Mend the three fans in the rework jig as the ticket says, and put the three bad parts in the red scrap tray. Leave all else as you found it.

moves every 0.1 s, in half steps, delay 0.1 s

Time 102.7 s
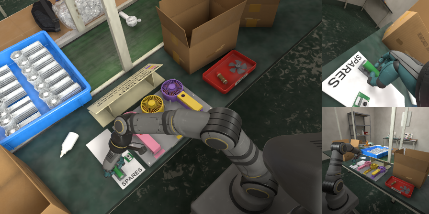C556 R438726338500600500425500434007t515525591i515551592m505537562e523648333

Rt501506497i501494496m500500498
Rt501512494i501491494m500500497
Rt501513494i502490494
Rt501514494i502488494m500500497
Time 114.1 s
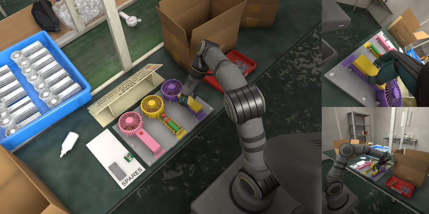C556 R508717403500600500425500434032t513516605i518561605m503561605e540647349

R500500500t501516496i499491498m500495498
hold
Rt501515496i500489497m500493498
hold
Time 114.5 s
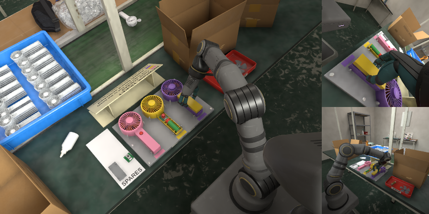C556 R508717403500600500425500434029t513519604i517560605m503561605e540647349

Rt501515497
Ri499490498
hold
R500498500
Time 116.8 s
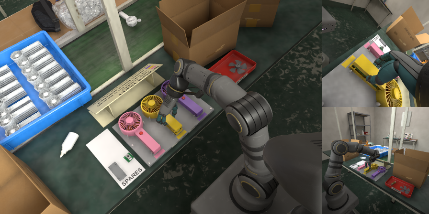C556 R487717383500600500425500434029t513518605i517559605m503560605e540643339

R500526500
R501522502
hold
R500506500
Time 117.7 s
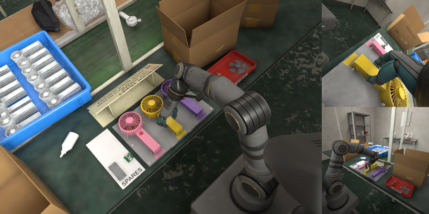C556 R487721383500600500424500434031t512516605i517560605m503560605e539644340

Rt500499500i500502500m500502500
Rt500498500i500502500m500502499
Rt500498500i500503500m500503500
Rt500496500i500504500m500503500
hold
Rt500499500m500502500
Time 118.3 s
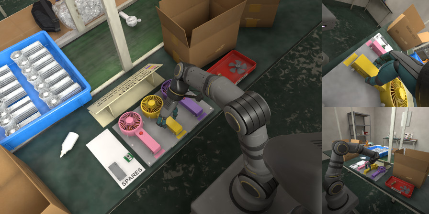C556 R487722383500600500425500434038t512513605i517564605m503564605e539644340

hold
R501490502
R503482501
R503476501
R501478502
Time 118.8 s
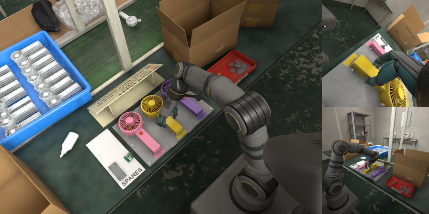C556 R487720383500600500425500434040t512513605i517565605m503565605e539643340

hold
hold
hold
hold
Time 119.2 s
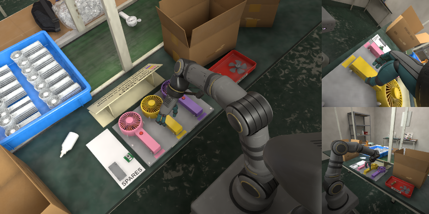C556 R487718384500600500425500434040t512513605i517565605m503565605e540643339

Rt500507500i500494500m501495500
Rt500512500i500489500m501489500
Rt500512500i500488500m500488500
Rt501511498i500494499m500497500
Rt500501500i500498500m500499500
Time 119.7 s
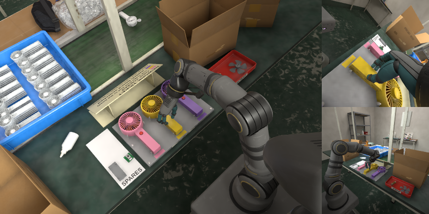C556 R487718384500600500425500434019t512523605i517555605m504555605e540643339

Rt501505498i500496499m500498499
Rt502518493i500486495m500491497
Rt500501500i500499500m500499500
Rt501512496i500493498m500496499
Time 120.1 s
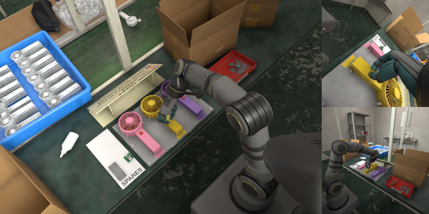C556 R487718384500600500425500434002t514534601i517546603m503551604e540643339

Rt499491503i500507502m500503501
Rm500501501
Ri500506502
hold
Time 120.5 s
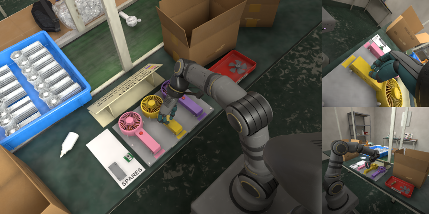C556 R487718384500600500425500434010t513529603i518551604m503552605e540643339

Rt500498501
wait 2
R501502502
R501506502
R501510502
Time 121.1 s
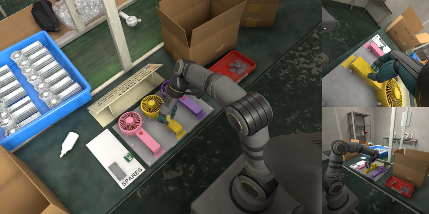C556 R487718384500600500425500434014t513526605i518553605m503553605e540643339

R500510500
R500512500
R500514500
R500518500
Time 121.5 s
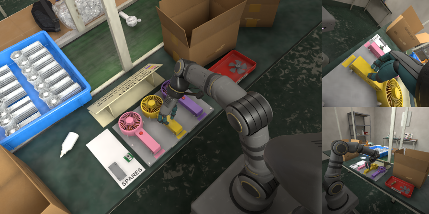C556 R487718384500600501424500434014t513526605i518552605m503553605e540643339

R500520500
hold
hold
R500502500
R501486502i501501500
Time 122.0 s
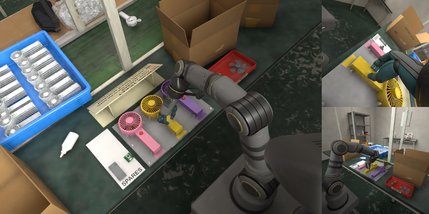C556 R487718384500600501424501435014t512526605i517552605m503553605e540643339

R501470502
R503460501
R502470499
R500486500i499500500
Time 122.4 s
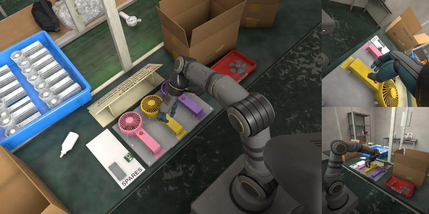C556 R487714384500600500425500434014t513526605i518553605m503553605e541643338

hold
hold
hold
R515500514t500494500i500505500m500506500
R530500528t500489500i500511500m500511500
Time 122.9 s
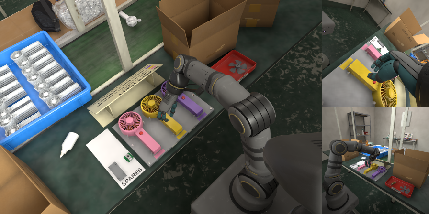C556 R487713384500600500425500434014t513526605i517553605m503553605e541642338

R554502550t500486500i500514500m500514500e491508519
R569502564
R577502572500498500500
R577502572
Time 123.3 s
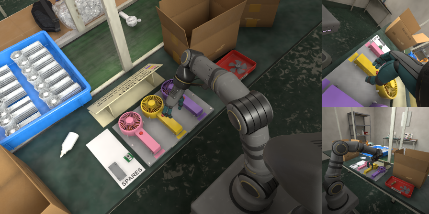C556 R495713390500600500425500434039t513514605i517566605m503566605e540644341

R563502560
R545502544
R527502525
hold
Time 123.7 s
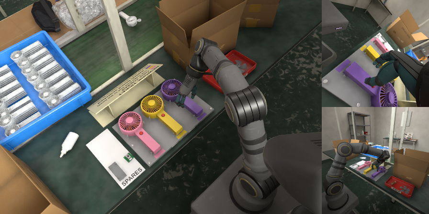C556 R506713401500600500425500434043t513512605i517568605m503567605e540646347

hold
hold
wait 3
R500518500
R501536502
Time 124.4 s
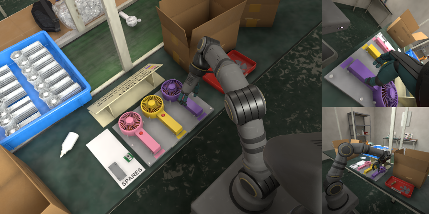C556 R508713403500600500425500434043t513512605i517568605m503567605e540647348

R501546502
R501542502
R500526500
hold
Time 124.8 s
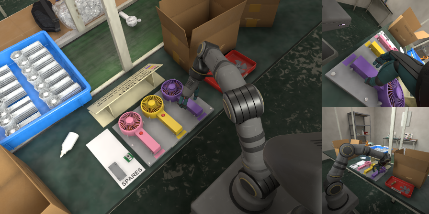C556 R508720403500600500425500434043t513512605i517568605m503567605e539648350

hold
hold
Rt500505500i500497500m500497500
Rt500507500i500495500m500495500
hold
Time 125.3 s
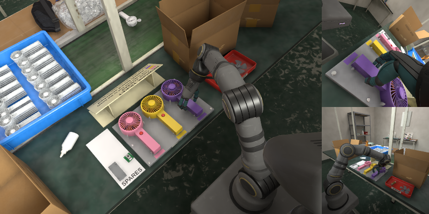C556 R508722403500600500425500434040t513513605i517566605m503566605e539648350

Rt500505500i500495500m500495500
Rt500499500i500495500m500495500
Rt500499500m500495500
Rt500508498m500498499
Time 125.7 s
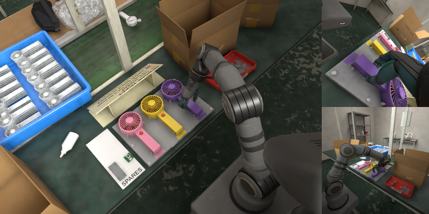C556 R508722403500600500425500434032t513516605i517561605m503561605e539648350

Rt502525493i500489497m500495498
Rt504537485i500480493m500491496
Rt505539482i499476491m500487495
Ri499475491m500486495
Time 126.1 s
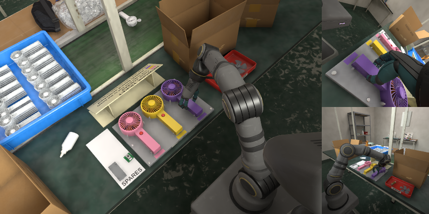C556 R508722403500600500425500434028t513520604i518560605m503561605e539648350

hold
Rm501486495
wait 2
R501498497
R505498494
R506498494
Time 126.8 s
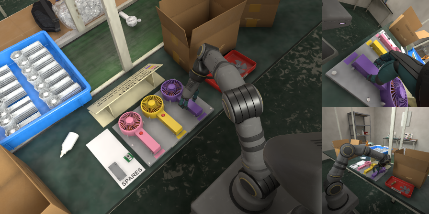C556 R508722403500600500425500434028t512520604i517560605m503561605e539648350

R506496494
R505494494
R505494494
hold
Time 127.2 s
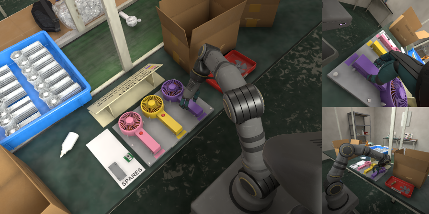C556 R509721402500600500425500434028t512520604i517560605m503561605e539647349

hold
R501496497t506535485i500477492m501487496
R500494500t505529489i500481494m501489497
R498488501t504525491i500484495m500490497
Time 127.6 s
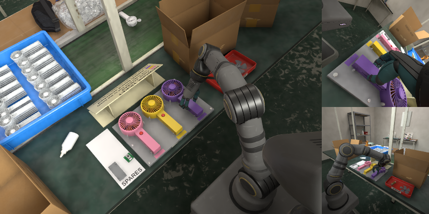C556 R509721402500600500425500434028t511520604i517560605m503561605e539647349

R498480501t504523493i500485496m500491497
R494464495t503520494i500487497m500492498
R483454486t502519495i500488497m501493498
R462462466t501518495
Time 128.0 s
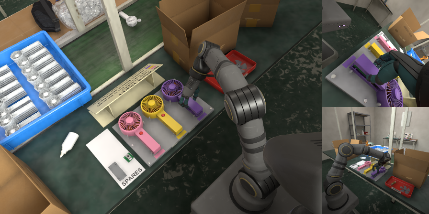C556 R508717401500600500425500434029t514519604i517560605m503561605e540647348

R437478447t501517495i500489497m500494498
R422494432t501517496
R419500429i500490498
R427510435t500516496
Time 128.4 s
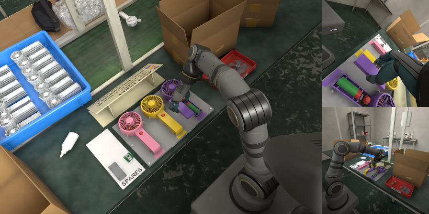C556 R497713392500600501425500434029t513519604i517560605m503560605e541644343

R439518446
R460524466
R481524485
hold
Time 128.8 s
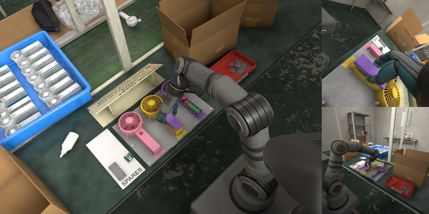C556 R487716383500600500425500434029t513519604i517560605m503561605e540643339

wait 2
Rt500512497i500493498m500496499
Rt500504500i500497500m500499500
Rt500499500i500501500m500501500
Rt500499500i500501500m500501500
Rt500498500i500502500m500502500
Rt500498500i500502500m500502500
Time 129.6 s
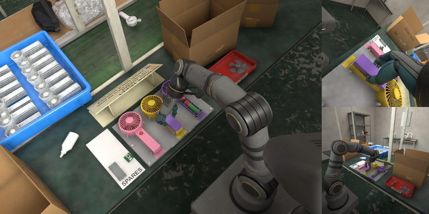C556 R487717383500600500425500434033t513517605i517562605m503562605e540643339

Rt500494500i500506500m500505500
Ri500505500
R500500500i500503500
hold
hold
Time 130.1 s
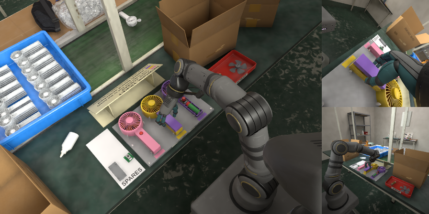C556 R487718383500600500425500434044t513511605i518567605m503567605e540643339

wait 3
R501484502
R501470502
R501460502
R500462500
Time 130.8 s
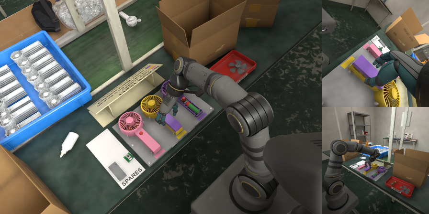C556 R487715383500600500425500434044t513511605i518567605m503567605e540643338

R500474500
hold
hold
hold
